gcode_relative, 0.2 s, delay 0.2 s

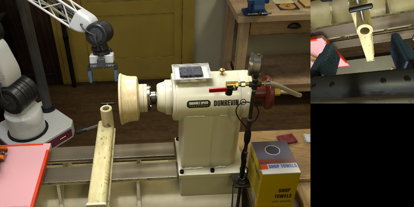R 533 159 1150, 18 -18 -97, 71 71 0, 93. Camera 1641 -670 1992, -57 58 -58, 73 68 -3

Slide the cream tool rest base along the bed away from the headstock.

M2
